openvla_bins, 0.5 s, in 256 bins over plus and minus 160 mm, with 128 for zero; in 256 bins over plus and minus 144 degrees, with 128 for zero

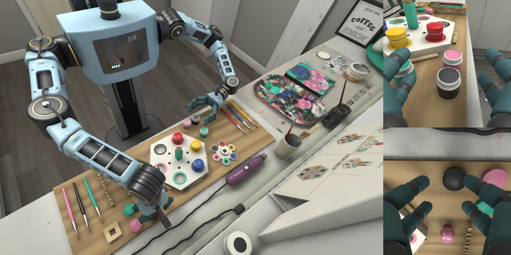R -119 257 618, -7 58 81, -80 44 -40, 38, tips 18 -28 131, 19 27 131, -19 27 131, -19 -28 131. L 29 -59 852, -73 63 -26, -68 -63 38, 85, tips 19 51 131, 19 -51 131, -19 -49 131, -19 49 131. Base. Camera 720, 7 -58 -81

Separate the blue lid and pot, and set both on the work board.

196 57 163 129 122 120 83 128 128 128 128 128 128 128 128 128 128 129 128 159 136 86 129 125 124 192 128 128 128 128 128 128 128 128 128 128 128 128 128 128 128
